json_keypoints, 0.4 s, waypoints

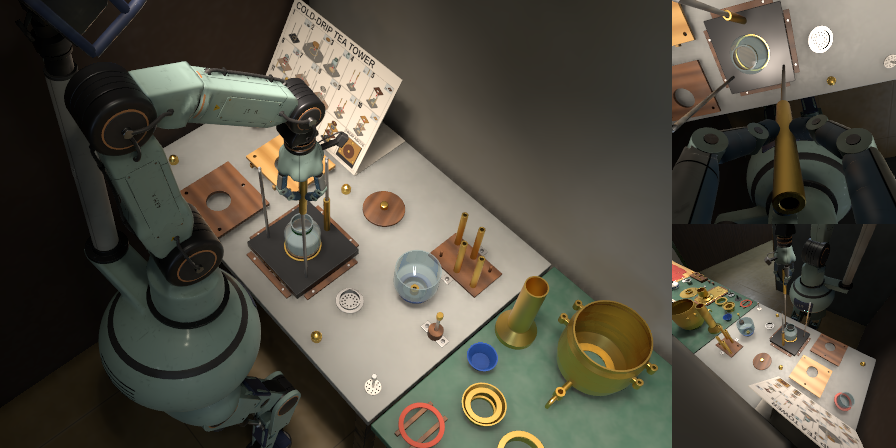R 242 -46 1089, 0 0 -100, -73 -68 0, 10, tips 0 -13 145, 13 6 146, -10 7 145. Base. Camera -330 -695 2256, 40 39 -83, 70 -71 1
{"arm": {"points": [242.5, -45.6, 1209.5, 253.2, -35.4, 1089.5, 231.3, -55.7, 1089.5], "thumb": [0.0, -12.8, 145.2], "index": [12.5, 6.4, 146.0], "middle": [-10.0, 6.7, 145.0]}, "base": [0.0, 0.0, 0.000]}

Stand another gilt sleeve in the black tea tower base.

{"arm": {"points": [242.8, -47.0, 1201.5, 251.0, -40.1, 1081.5, 236.3, -53.7, 1081.4], "thumb": [0.0, 3.7, 135.8], "index": [-11.0, -7.4, 129.0], "middle": [10.4, -1.0, 132.8]}, "base": [-0.6, 0.3, 0.000]}
